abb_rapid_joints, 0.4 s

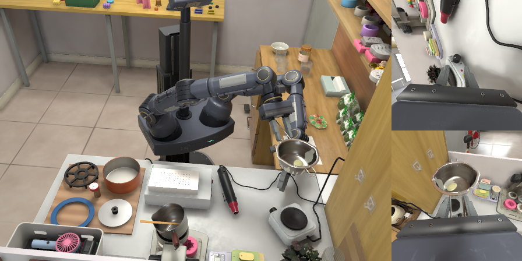R joints -30 56 44 35 87 -80 52, 670 63 381, 81 -10 -58, -13 -99 0, 33. L joints 35 55 51 82 -17 25 22, 666 123 82, 53 -66 -53, -16 54 -83, 35. Torso joints 360. Base. Camera 1347 -624 1165, -68 35 -65, 43 90 3
T_ROB_R: MoveAbsJ [-29.9,55.7,44.5,34.5,87.1,-79.6,51.9], vmax, fine, tool0;
T_ROB_R: g_MoveTo 33.0;
T_ROB_L: MoveAbsJ [35.5,54.8,51.3,82.0,-17.3,24.6,22.2], vmax, fine, tool0;
T_ROB_L: g_MoveTo 35.1;
Set_torso [359.8];
Set_base [0.0,0.0,0.0];

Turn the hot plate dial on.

T_ROB_R: MoveAbsJ [-29.8,55.6,44.4,34.8,87.0,-79.5,52.1], vmax, fine, tool0;
T_ROB_R: g_MoveTo 20.5;
T_ROB_L: MoveAbsJ [33.5,63.3,53.5,76.2,-21.1,24.5,12.4], vmax, fine, tool0;
